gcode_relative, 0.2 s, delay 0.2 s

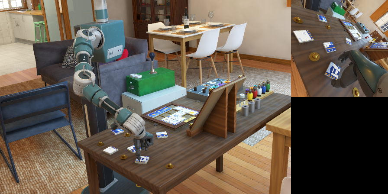R 510 -336 825, 0 0 -100, -30 95 0, 70, tips 15 4 124, 24 89 126, 6 89 125, -10 40 66, -21 39 60. Base. Camera 1354 -1438 1605, -55 76 -34, 82 56 -7

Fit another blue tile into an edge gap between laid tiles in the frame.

G91 G1 X-1.9 Y-0.5 Z-22.0 A-0.4 B0.1 C-1.0 S52.6
M100 (thumb) 0.0 11.0 0.0
M100 (index) 0.0 -11.4 0.0
M100 (middle) 0.1 -10.8 0.0
